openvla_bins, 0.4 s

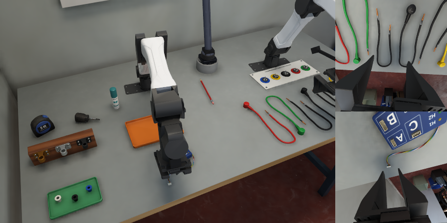R 9 185 841, 9 90 43, 97 -18 17, 32. L 569 -85 1009, 2 72 70, 96 -21 18, 75. Camera 751, -2 -73 -68

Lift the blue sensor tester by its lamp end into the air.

125 141 139 135 128 130 107 128 128 128 128 128 128 255
